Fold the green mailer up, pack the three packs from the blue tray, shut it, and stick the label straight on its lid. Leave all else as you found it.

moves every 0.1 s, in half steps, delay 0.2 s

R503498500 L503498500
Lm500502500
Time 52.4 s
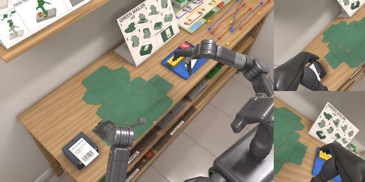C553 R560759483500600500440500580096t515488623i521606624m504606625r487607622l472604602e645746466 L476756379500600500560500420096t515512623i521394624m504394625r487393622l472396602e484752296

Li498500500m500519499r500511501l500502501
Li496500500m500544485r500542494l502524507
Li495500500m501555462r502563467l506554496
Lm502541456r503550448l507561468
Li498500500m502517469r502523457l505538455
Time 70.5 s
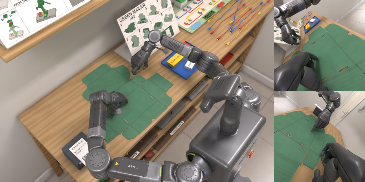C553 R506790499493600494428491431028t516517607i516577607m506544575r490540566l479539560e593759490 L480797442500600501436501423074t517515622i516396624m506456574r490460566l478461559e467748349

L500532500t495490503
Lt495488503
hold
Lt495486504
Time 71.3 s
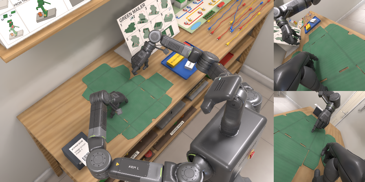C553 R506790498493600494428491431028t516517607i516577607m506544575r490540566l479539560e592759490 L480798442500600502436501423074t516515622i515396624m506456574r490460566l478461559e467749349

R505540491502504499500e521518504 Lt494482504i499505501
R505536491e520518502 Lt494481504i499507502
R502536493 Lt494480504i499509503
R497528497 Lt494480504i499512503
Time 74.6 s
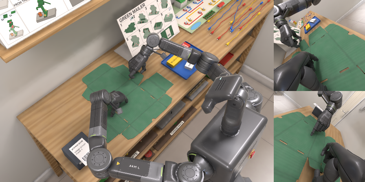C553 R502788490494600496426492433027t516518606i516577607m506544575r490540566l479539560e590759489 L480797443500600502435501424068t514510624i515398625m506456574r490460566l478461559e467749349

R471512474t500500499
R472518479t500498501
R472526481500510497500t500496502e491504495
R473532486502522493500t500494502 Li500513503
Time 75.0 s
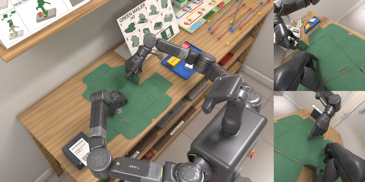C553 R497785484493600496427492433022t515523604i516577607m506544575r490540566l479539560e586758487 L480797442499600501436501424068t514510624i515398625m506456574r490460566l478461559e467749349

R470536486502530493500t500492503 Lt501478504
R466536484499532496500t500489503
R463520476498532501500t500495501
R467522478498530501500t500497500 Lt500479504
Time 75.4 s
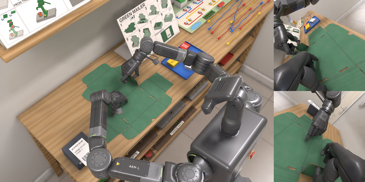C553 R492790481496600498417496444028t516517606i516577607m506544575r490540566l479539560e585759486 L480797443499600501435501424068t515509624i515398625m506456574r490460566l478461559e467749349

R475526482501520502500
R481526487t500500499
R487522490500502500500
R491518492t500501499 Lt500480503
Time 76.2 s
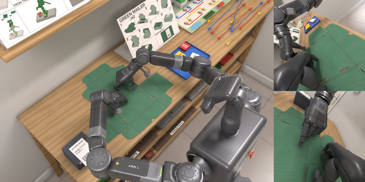C553 R484797475496600498409495459029t516516607i516577607m506544575r490540566l479539560e583762484 L480797443500600501435501424068t515510624i515398625m506456574r490460566l478461559e467749350

hold
Li499512502
hold
R500498503t500499500
R509480511500496500500
R519462520500492500500t499499500
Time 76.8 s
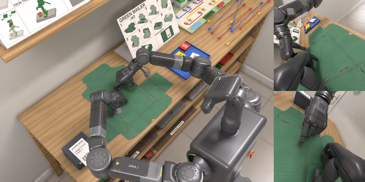C553 R484797475496600498409495459027t517518606i516577607m506544575r490540566l479539560e583762484 L480797443500600501435501424068t515510623i515398625m506456574r490460566l478461559e467749350

R532456533 Lt499482504
R538466541 Lt499483504
R543480547e539486523
R543486547 Lt499484503
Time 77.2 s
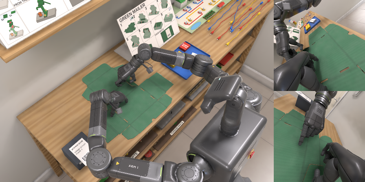C553 R489790480495600498411495455028t516517607i516577607m506544575r490540566l479539560e587759487 L480797443500600502435501424068t515510624i515399625m506456574r490460566l478461559e467749349

R543474547
R543458540500502500500
R540468498500514500500
R541496452500530500500
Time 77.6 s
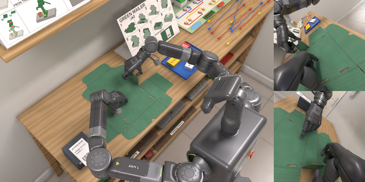C553 R499784489495600498410495456028t516517607i516577607m506544575r490540566l479539560e594757491 L480797443500600502435501424069t515511623i515399625m506456574r490460566l478461559e467749349

R541516420500538500500
R543518413498540501500
R542516415498540501500
R540518413498542501500 Lt500484503
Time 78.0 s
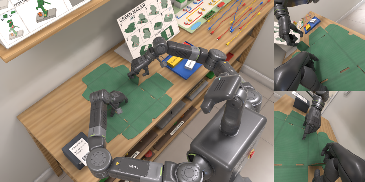C553 R506784480494600500404495473028t516517607i516577607m506544575r490540566l479539560e607759494 L480797443500600502435501424069t515511623i515399625m506456574r490460566l478461559e467749349

R540516413498542501500
R540516413498542501500 Lt500485503
R540516416498540501500e488510494 Lt500486503
R539516414498540501500 Lt500487503
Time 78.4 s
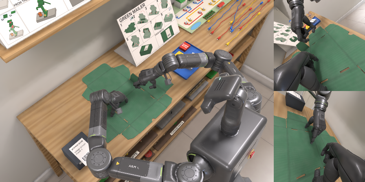C553 R516788461493600501400493504028t516517607i516577607m506544575r490540566l479539560e611761494 L480797443500600502435501424069t515511623i515399625m506456574r490460566l478461559e467749349

R540518416500540500500
R540522416500542500500 Lt499488502
R533534429500540500500
R526546443497538500500 Lt500488502
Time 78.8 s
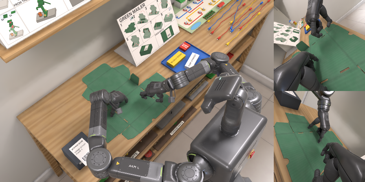C553 R523791446492600503404492527028t516517607i516577607m506544575r490540566l479539560e603765491 L480797443500600502435502424069t515512623i515399625m506456574r490460566l478461559e467749349

R515536467499526498500 Lt500489502
R504516486 Lt500489503
hold
R498502501 Li500511502
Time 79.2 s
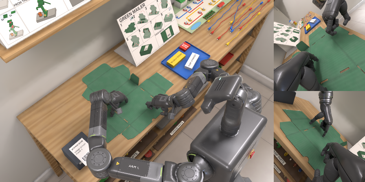C553 R528797436492600504412491548028t516517607i516577607m506544575r490540566l479539560e595772487 L480797443500600502435502424069t515512623i515399625m506456574r490460566l478461559e467749350

Lt500490502
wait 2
R495502504
R495504507 Lt499490502
hold
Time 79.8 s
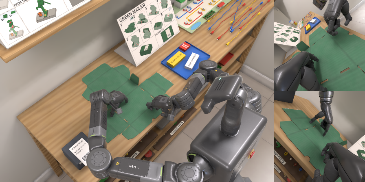C553 R528797436493600504412492547028t516517607i516577607m506544575r490540566l479539560e595772487 L480797443500600502435502424070t515513622i515400625m506456574r490460566l478461559e467749349

Lt499491502
hold
Lt499492501
hold
Lt499493501
hold
Lt499494501
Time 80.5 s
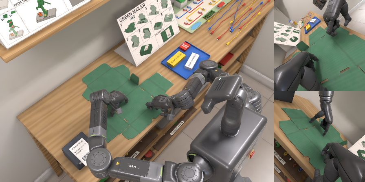C553 R527798437493600504412492547028t516517607i516577607m506544575r490540566l479539560e596772487 L480797443500600502435501424069t515512623i515399625m506456574r490460566l478461559e467749350

hold
R499510498
R500520497498500501500
R500522500
R498514504
R493508508
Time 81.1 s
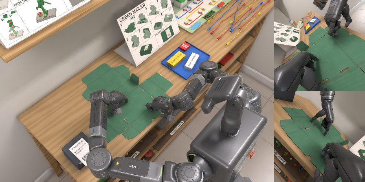C553 R527801436492600504412491547028t516517607i516577607m506544575r490540566l479539560e597773486 L480797443500600502435501424069t515512623i515399625m506456574r490460566l478461559e467749350

R490506510
R487506513 Lt500494501
R487506513e501494504 Li501511503
R490504510e501494504
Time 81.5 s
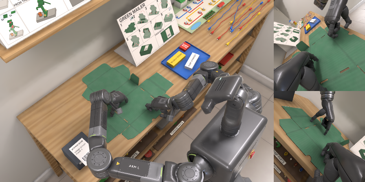C553 R526801437492600504412492547028t516517607i516577607m506544575r490540566l479539560e597773486 L480797443500600502435501424069t515512623i515399625m506456574r490460566l478461559e467749350

R492504509t501501500e501496502
hold
hold
hold
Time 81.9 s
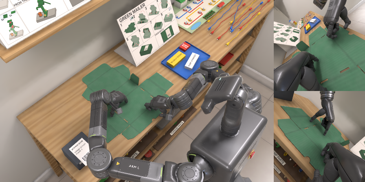C553 R526801438493600504412492547030t517516607i516577607m506544575r490540566l479539560e597772487 L480797443500600502435501424069t515512623i515400625m506456574r490460566l478461559e467749350

Li500509502
Rt499503499
hold
R491504508 Li501508502
R491498508t499503499 Li501507501
R490492510 Lt501494501
R490484510t499504498
R489478509
R488472510 Li501509502
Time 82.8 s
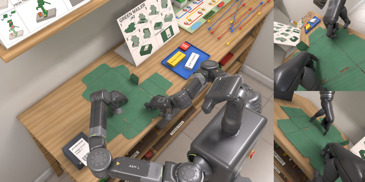C553 R526800438493600504412492547029t516516608i516577607m506544575r490540566l479539560e597772487 L480797443500600502436501424069t515512623i515399625m506456574r490460566l478461559e467749350

R484468513 Li502510503
R481466515 Li502511503
R483470514t500499500 Li502512503
R484474515t500498501
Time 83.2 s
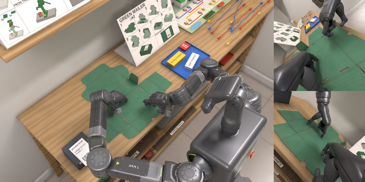C553 R523794440492600504412491547025t516520605i516577607m506544575r490540566l479539560e595769488 L480797443500600502436501423069t516512623i515399625m506456574r490460566l478461559e467749350

R483476517
R481480518 Lt499494501
R478480520t501499500
R478484520
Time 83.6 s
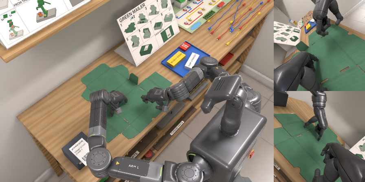C553 R520789443492600504412491547027t516518606i516577607m506544575r490540566l479539560e594766488 L480797443500600502436501423069t516512623i515399625m506456574r490460566l478461559e467749350

R476490522t500499500e498486504
R476496522 Li502511503
R475500523499500498500t499497502i499502502 Lt498494501
R476506522497500493500
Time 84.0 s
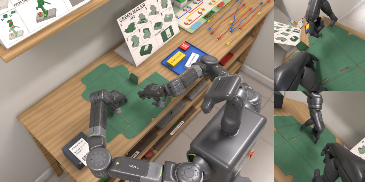C553 R516787447492600504412491547028t516517607i516577607m506544575r490540566l479539560e594763489 L480797443500600502436501423069t516512623i515400625m506456574r490460566l478461559e467749350

R475508520493500485500t499497503i499503503 Li503510502
R474508521489500480500t499497503i499504504 Li503509502
R470508524488500479500t500496505i500504505 Li503507502
R470508524488500479500t500496507i500505507 Li502505501
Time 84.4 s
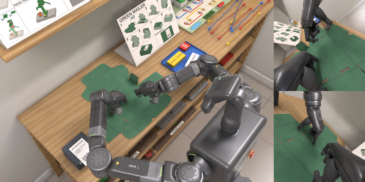C553 R511788452503600498412503547035t515513610i515582612m506544575r490540566l479539560e591763488 L480797443500600502436501423068t516512623i515402626m506456574r490460566l478461559e467749350

R472508523488500479500t500498504i500503504 Li502504501
R472506523488500479500t500495507i500502507 Li502503501
R474508521488500479500t500497504i500502504 Lt497494501
R474512519486500473500t500495507i500505507 Li502502501
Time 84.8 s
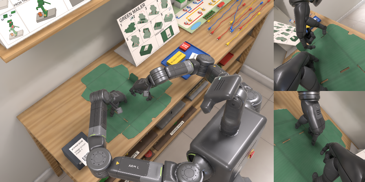C553 R506790456517598490414520546043t515507618i515587620m506544575r490540566l479539560e586761486 L480797443500600502436501423069t516512623i516401626m506456574r490460566l478461559e467749350

R479516515484500471500t501497505 Li502501500
R486520509489500480500t499497504 Li502501500
R495524504t500499501 Li502500500
R501526502500500497500
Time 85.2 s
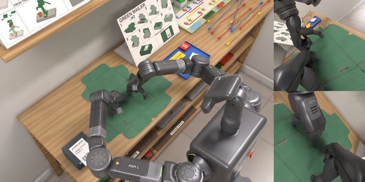C553 R503792458531593482418536544048t515503625i515590626m506544575r490540566l479539560e579759483 L480797443499600502436501423069t515512623i516400626m506456574r490460566l478461559e467748350

R504532499 Li502499500
Rt500499500i501504499 Li502498500
Ri501506499 Lt498494500i502498499
Ri501507500 Li502498499
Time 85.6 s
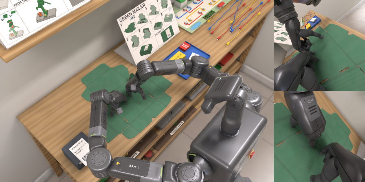C553 R502793458529594484417533545048t515503624i514587625m506544575r490540566l479539560e580760483 L480797443499600502436501423069t514511623i515399625m506456574r490460566l478461559e467748350

Ri501508500 Li502498500
R506528501i502508500 Lt498494501
Ri502509500
Ri502510500
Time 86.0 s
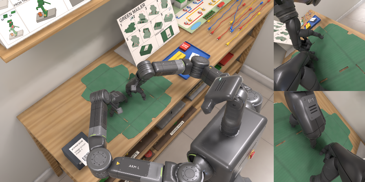C553 R502793458529594484417533545048t515502624i514587625m506544575r490540566l479539560e580760483 L479797443499600501436500423069t514510622i515396624m506456574r490460566l478461559e467748350

Ri502511500 Lt499494502
Ri502512500
Ri502513499
Lt500494501
R504528499i502514498 Lt500495501
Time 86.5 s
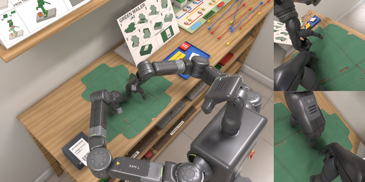C553 R502793458528594484417533545048t515502624i515587626m506544575r490540566l479539560e580760483 L480797443499600501436500423070t514511623i515397625m506456574r490460566l478461559e467748350

R504514499i502515498 Li502498499
R504496499i502515498e494486499
R503480500i502514498
R498468501i501511498 Lt500495501i502501501
R498460501i499496501 Li502502501
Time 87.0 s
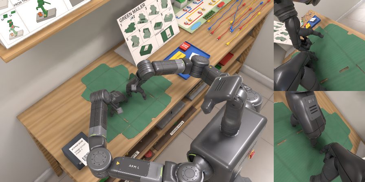C553 R503790458532593483418536544055t515502624i517602624m506544575r490540566l479539560e579758483 L479797443499600501436500423070t515511623i516396624m506456574r490460566l478461559e467748350

R502462499t500501500i498493502 Li501504501
R522480482505500509500t500505495i498487499 Li501505501
R548502461511500520500t501510488i499486491 Li501506502
R570522443514498527500t501511483i500488487 Li501508502
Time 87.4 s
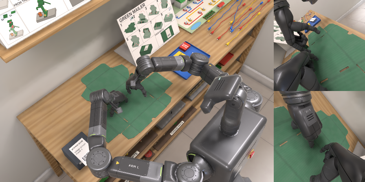C553 R505785456529595484417533545046t515506622i515591624m506544575r490540566l479539560e579755484 L479797443499600501436500423070t516511623i516396624m506456574r490460566l478461559e467748350

R575524440516498529500t500504491i501489485 Li501509503
R573526438515498531500t500504493i501496493 Li501510503
R572528439515498531500t500503497i501497495e546530512 Li501511503
R565540447516498529500t500504499i500498501m500500499r500500499l500500499 Li501511503
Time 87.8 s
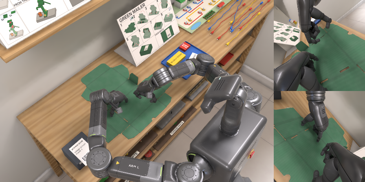C553 R519789445509600495412510546031t516515608i516578609m506544575r490540566l479539560e590762488 L480797443499600501436501423070t515512622i516398625m506456574r490460566l478461559e467748350

R554552456514498527500t500500499i500500498r499500500l501500500 Li501511502
R531542472509498518500t500503499i500498499l500500499 Li501511502
R513522487t501508498i501494497m500500497r500500498l500500498 Lt499494501
R500504497501500502500t500499500i500500499m500500501r501500500l500500501
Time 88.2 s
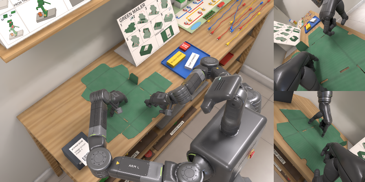C553 R527797438493600503411492546028t516517607i516577608m506544574r490540566l479539559e597769488 L480797443500600502436501423070t515512622i515398625m506456574r490460566l478461559e467749350

Rt500497500i500502500m500500501r500500501l500500501 Li501512503
Rr500500501
hold
hold
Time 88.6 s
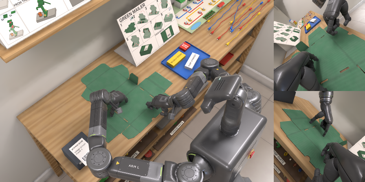C553 R527797437492600504411491546028t516517606i516577607m506544574r490540566l478539560e597770488 L480797443500600502436501423070t515512622i515399625m506456574r490460566l478461559e467749350

Lt498494501
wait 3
R497514503
R497524503
R497526503
R495514504
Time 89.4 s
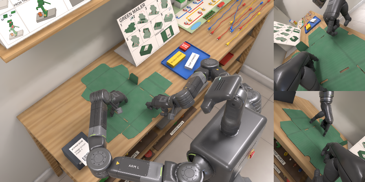C553 R527800438492600504411491546028t516517606i516577607m506544574r490540566l478539560e598771488 L480797443500600502436501423070t515512622i515399625m506456574r490460566l478461559e467749350

R492506506
R490506510
R487506513
R487506513
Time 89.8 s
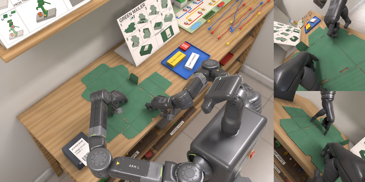C553 R526801438492600504411491545028t516517606i516577607m506544574r490540566l478539560e598771488 L480797443500600502436501423070t514512622i515399625m506456574r490460566l478461559e467749350

R491504508
R492504506t499501500
Lt500494501
hold
Rt499502499
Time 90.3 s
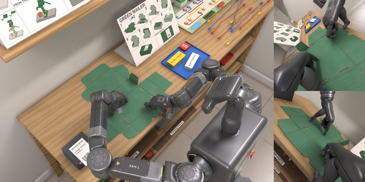C553 R526801439492600504411492545029t517516607i516577607m506544574r490540566l478539560e598771488 L480797443499600502436501423070t514512622i515399625m506456574r490460566l478461559e467749350

Rt499503499
hold
Rt498503499
Rt498503499 Li502512502
R493504508t498504499 Lt501493501
R492502509 Li503512502
R492498509 Li503512503
R491492508 Lt501493502
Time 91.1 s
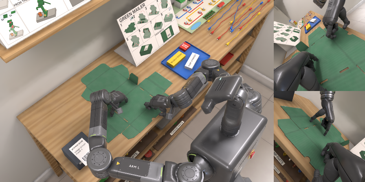C553 R526801439492600504411492545029t516516607i516577607m506544574r490540566l478539560e598771488 L480797443499600502436501423070t514512622i515398624m506456574r490460566l478461559e467749350

R491484508t498504498
R489476509t498505497
R486470511 Lt500492502
R483468514e492474506 Lt500493501
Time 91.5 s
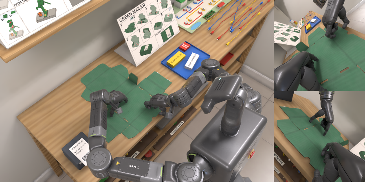C553 R525799440493600504411492545029t516516608i516577607m506544574r490540566l478539560e598770488 L480797444500600503436502423070t515513622i515400625m506456574r490460566l478461559e467749350

R480466514t499505497
R481470515t500500499
R483472514t502497501 Lt500493502i504511503
R483476517 Lt499493502
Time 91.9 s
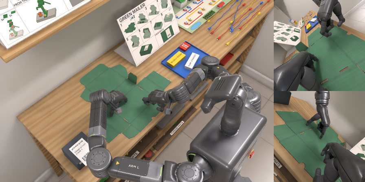C553 R522793442492600504411491546024t515521605i516577607m506544574r490540566l478539560e596766489 L479797444500600502436501423070t516512622i515399625m506456574r490460566l478461559e467749350

R480478516
R480482519
R477484519t500499500 Lt499493501i504510502
R476490522 Lt498493501
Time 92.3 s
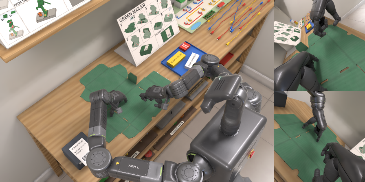C553 R518788446492600504411491546027t516518606i516577607m506544574r490540566l478539560e595763490 L479797444500600502436502423070t516513622i515400626m506456574r490460566l478461559e467749350

R475494520 Li504509502
R476500522499500498500t499497502i499503502 Li504510502
R477506519495500491500 Lt498493501i504511502
R475510520492500484500t499496504i499504504 Lt498494501
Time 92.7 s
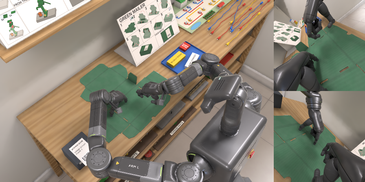C553 R513787450493600503411492546030t516516607i516578608m506544574r490540566l478539560e595762490 L479797444500600502436501423070t515512622i515399625m506456574r490460566l478461559e467749349

R472510520489500480500t499496504i499503505 Li503511503
R469506522488500479500t500496506i500504506
R470506524488500479500t500496507i500504507 Li503511503
R472506523490500478500t500497505
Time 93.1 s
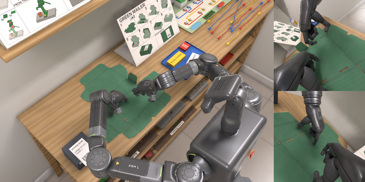C553 R509789453505600497411506546037t515511612i515583614m506544574r490540566l478539560e591761488 L479797443500600502436502423069t515512622i516400625m506456574r490460566l478461559e467749349

R474508521491500479500t500495507i500503506e471484490
R474508519490500478500t500498503i500503504e467482488
R477512519486500473500t500496506i500504506 Lt497494501
R479516515484500471500t499497504i500503504 Li502511502
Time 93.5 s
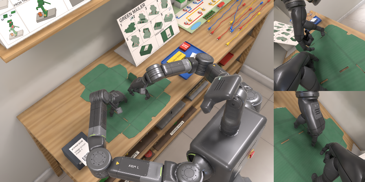C553 R504791458522597489414525544045t515506620i515588622m506544574r490540566l478539560e585758486 L479797444500600502436502423069t515512622i516400625m506456574r490460566l478461559e467749349

R486520509489500480500 Lt497493501
R495522504t501499501
R503526500t501499500
R504532499i501503500
